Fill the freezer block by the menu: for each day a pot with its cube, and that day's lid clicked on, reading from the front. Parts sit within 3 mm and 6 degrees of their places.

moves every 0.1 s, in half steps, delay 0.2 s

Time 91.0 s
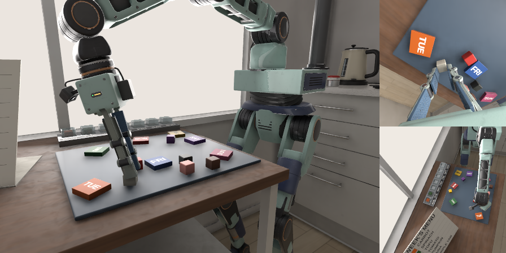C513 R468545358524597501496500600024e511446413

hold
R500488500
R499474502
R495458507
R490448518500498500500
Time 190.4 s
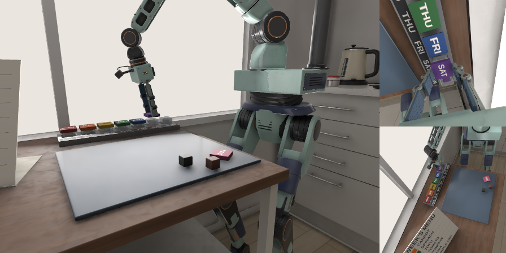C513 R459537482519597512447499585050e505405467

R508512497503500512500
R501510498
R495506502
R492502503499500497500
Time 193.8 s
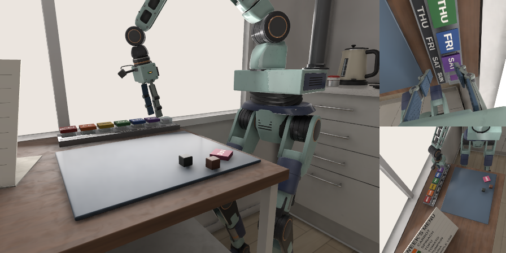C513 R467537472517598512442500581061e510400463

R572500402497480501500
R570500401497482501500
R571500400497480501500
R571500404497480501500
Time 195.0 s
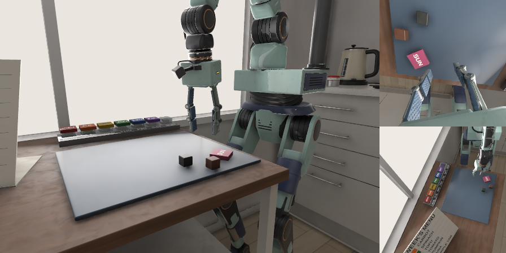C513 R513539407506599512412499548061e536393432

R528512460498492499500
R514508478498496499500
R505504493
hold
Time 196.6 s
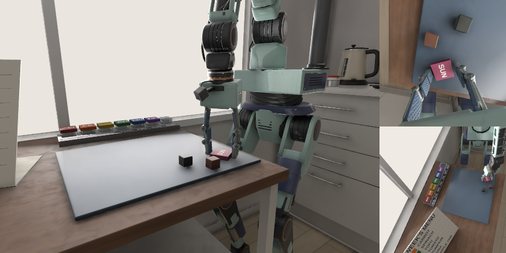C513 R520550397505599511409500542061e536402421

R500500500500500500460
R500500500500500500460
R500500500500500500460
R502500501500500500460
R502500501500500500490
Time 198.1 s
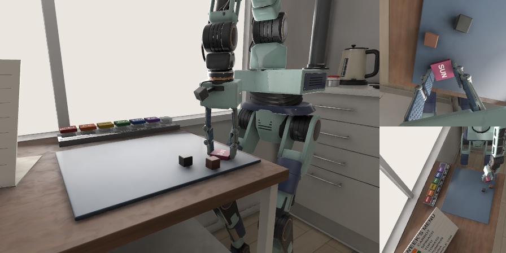C513 R520550397505599511409500542050e536402421

R495458507
R490448518500504500500
R481450540500508500500
R467458562500512500500
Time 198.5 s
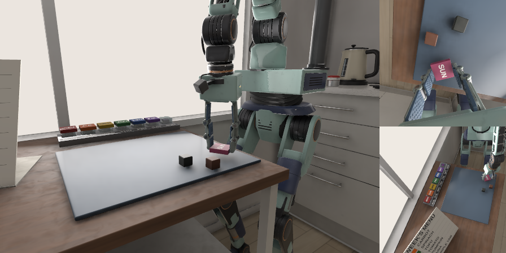C513 R519543398505599511410500543050e539395427

R454474587501514498500
R446490603501518498500
R443498608502520501500
R445500609502520501500
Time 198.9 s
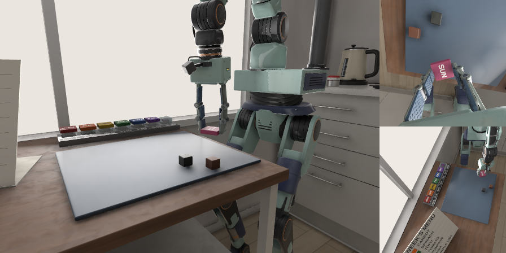C513 R512535414506599510414500551050e535389439

R445500609502518501500
R446500607502518501500
R444500607502520501500
R443500608502520501500
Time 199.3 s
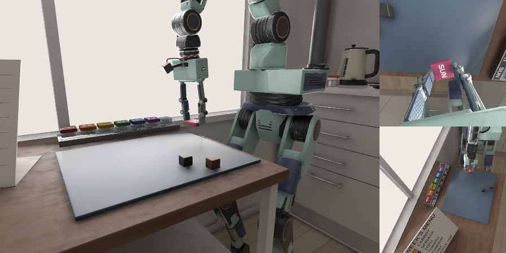C513 R499535438508599509423500564050e529388451

R442500610500520500500
R445500609500520500500
R443500608502518501500
R446500603502518501500
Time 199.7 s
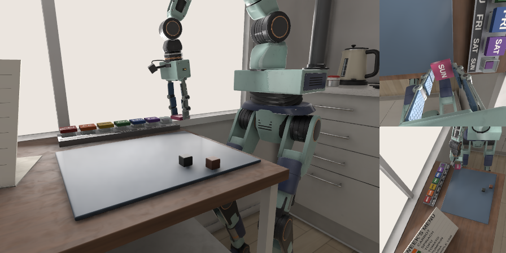C513 R487535462509599507434501575050e522390464

R451504595502518501500
R460508579502514501500
R474510552501508503500
R485510531501504503500
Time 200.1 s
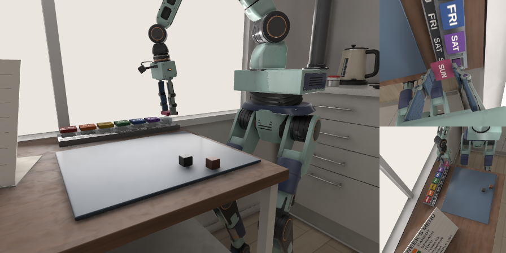C513 R476536484511599506445501583050e515394474

R493506512502502501500
R497504503
hold
hold
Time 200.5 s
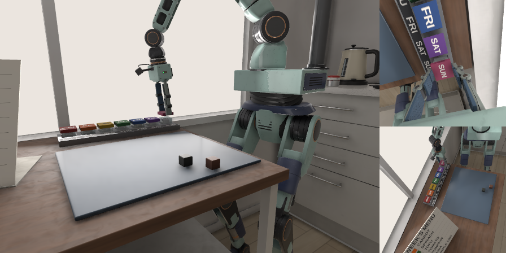C513 R473537490510599507447500585050e513396476

hold
R505506498501502509500
R510512498502502516500
R509512499503500512500
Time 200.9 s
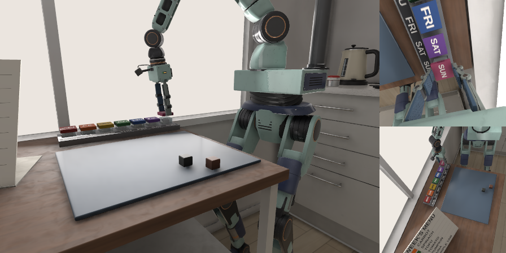C513 R473538490508599507448498585050e514395475

R502508501
R496506500500500500500
R491502501
R493502501497500492500
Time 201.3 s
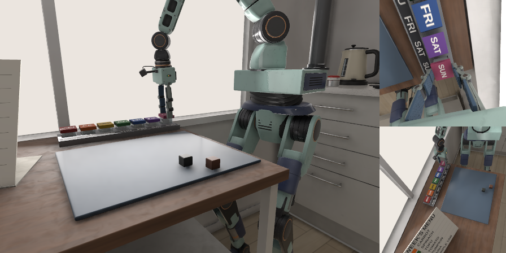C513 R474540490503600508448494585050e514395475

R496508500495500485500
R500512500498500488500
R503512499500500496500
R503508499
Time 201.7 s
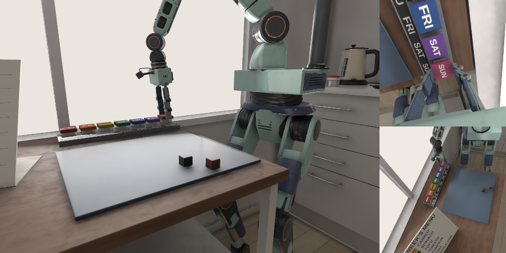C513 R473542490510599507448500585050e511398476

hold
hold
R500512500
R500518500
R502524501
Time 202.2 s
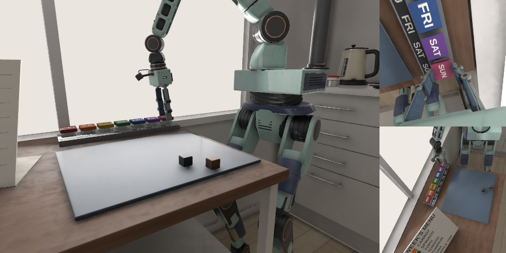C513 R473542490510599507448500585050e510399476

R503528499
R503528499
hold
hold
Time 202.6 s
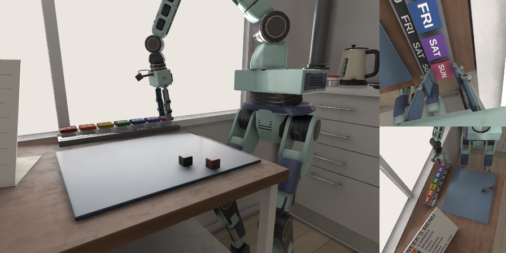C513 R473543490510599507448499585050e509399476

hold
R503510499
R503502499
R503500499
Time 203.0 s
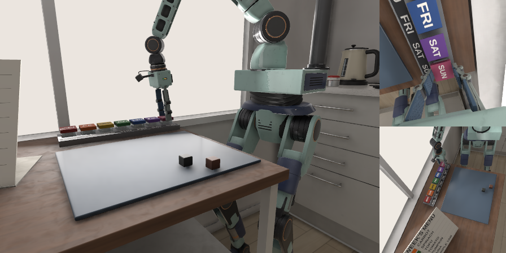C513 R473543490510599507448499585050e510399476

R503500499500500500511
hold
hold
hold
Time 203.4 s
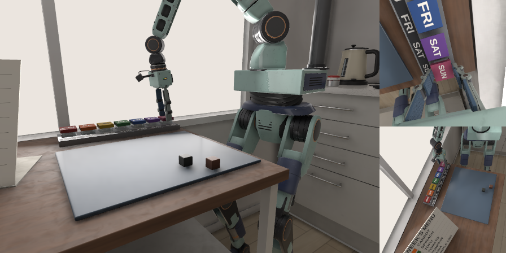C513 R473543490510599507448499585059e510399476

hold
hold
R500488500
R500474500
R499458502
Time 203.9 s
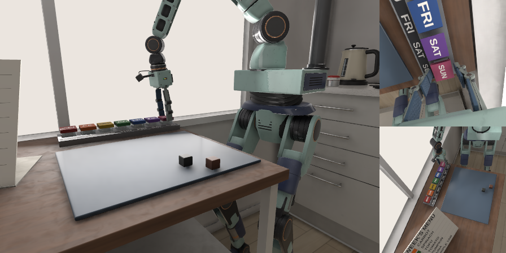C513 R473542490510599507448500585061e510398476

R497448501
R498442499
R500442500
R499448502
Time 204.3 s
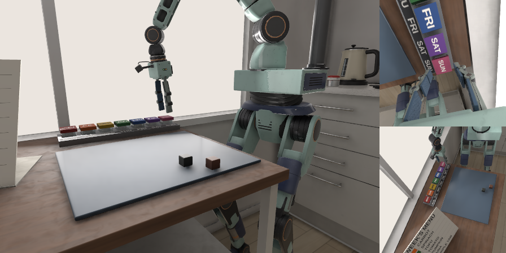C513 R473531490510599507448499585061e517392476

R499456502
R500470500
R500482500
hold
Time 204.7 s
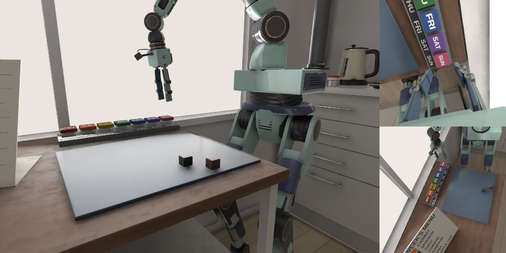C513 R473522490510599507448499585061e524387476

hold
hold
R500500500
hold
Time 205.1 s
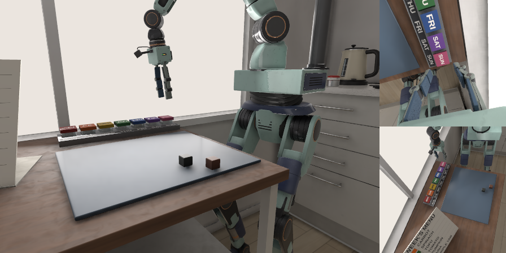C513 R473521490510599507448500585061e524387476

hold
hold
hold
hold
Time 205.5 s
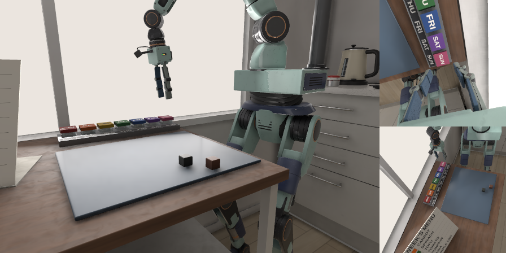C513 R473521490510599507448500585061e524387476

hold
hold
hold
hold
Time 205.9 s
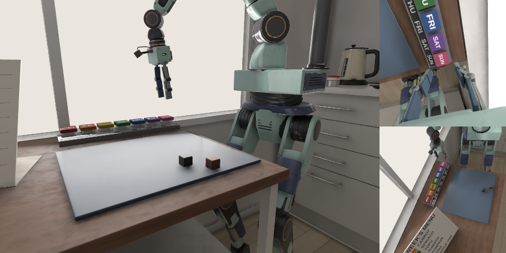C513 R473521490510599507448500585061e524387476

done
